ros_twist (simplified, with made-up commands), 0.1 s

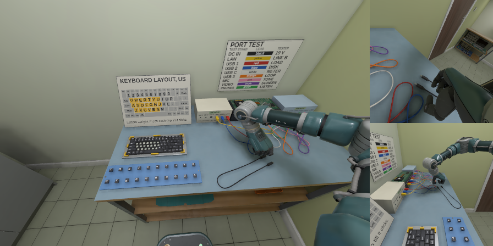R 437 -387 63, 12 -24 -96, -92 -39 -1, 11, tips 17 29 107, 18 65 108, 6 43 74, -10 40 66, -22 39 59. Base. Head -4 45. Camera 133 -11 573, 70 -5 -71, -7 -100 0

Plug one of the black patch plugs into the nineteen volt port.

twist: {linear: {x: 0.001, y: 0.001, z: -0.016}, angular: {x: 0.00, y: 0.00, z: 0.00}}
gripper: {position: 0.011}
thumb: {thumb_x: 0.000, thumb_y: 0.000, thumb_z: 0.000}
index: {index_x: 0.000, index_y: 0.000, index_z: 0.000}
middle: {middle_x: 0.000, middle_y: 0.000, middle_z: 0.000}
ring: {ring_x: 0.000, ring_y: 0.000, ring_z: 0.000}
little: {little_x: 0.000, little_y: 0.000, little_z: 0.000}
cmd_vel: {linear: {x: 0.000, y: 0.000}, angular: {z: 0.00}}
head: {pan: 0.00, tilt: 0.00}
